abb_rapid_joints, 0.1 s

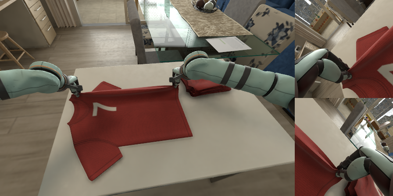R joints 74 62 -62 100 72 -77 82, 614 -213 68, 0 -1 -100, 100 2 0, 0, tips 13 28 105, 18 41 105, 3 41 105. L joints 89 67 -84 103 71 -67 91, 606 219 67, 1 1 -100, -100 -2 -1, 0, tips 12 -29 105, 18 -41 105, 3 -42 106. Torso joints 174. Base. Head -8 38. Camera 191 -12 504, 63 -11 -77, -14 -99 3
T_ROB_R: MoveAbsJ [73.7,61.9,-62.3,99.9,71.6,-77.1,81.8], vmax, fine, tool0;
T_ROB_R: g_MoveTo 0.4;
T_ROB_R: Set_thumb [12.9,28.2,105.1];
T_ROB_R: Set_index [17.9,41.2,105.2];
T_ROB_R: Set_middle [3.0,41.2,105.3];
T_ROB_L: MoveAbsJ [88.5,66.7,-84.4,102.6,70.8,-66.8,90.9], vmax, fine, tool0;
T_ROB_L: g_MoveTo 0.0;
T_ROB_L: Set_thumb [12.4,-28.7,105.1];
T_ROB_L: Set_index [17.8,-40.7,105.0];
T_ROB_L: Set_middle [2.9,-41.6,105.9];
Set_torso [173.6];
Set_base [0.0,0.0,0.0];
Set_head [-8.0,38.1];

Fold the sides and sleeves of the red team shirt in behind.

T_ROB_R: MoveAbsJ [73.8,62.3,-62.2,100.3,72.2,-77.5,81.9], vmax, fine, tool0;
T_ROB_R: g_MoveTo 0.0;
T_ROB_R: Set_thumb [19.9,72.9,77.0];
T_ROB_R: Set_index [13.9,12.1,86.2];
T_ROB_R: Set_middle [5.1,26.3,95.9];
T_ROB_L: MoveAbsJ [88.7,67.1,-84.4,103.4,71.3,-67.2,91.1], vmax, fine, tool0;
T_ROB_L: Set_thumb [19.3,-72.0,76.7];
T_ROB_L: Set_index [14.2,-13.0,86.2];
T_ROB_L: Set_middle [5.3,-25.2,95.2];
Set_base [0.1,-0.1,0.0];
